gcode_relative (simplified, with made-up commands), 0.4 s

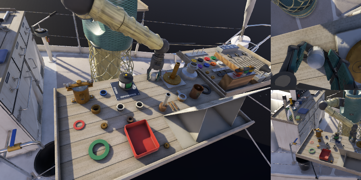R 576 60 21, 0 0 -100, 61 80 0, 58. Base. Camera 1131 -471 629, -57 41 -71, 48 87 12

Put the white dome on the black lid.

G91 G1 X0.1 Y0.1 Z-0.3 A0.0 B0.0 C0.0 S29.5
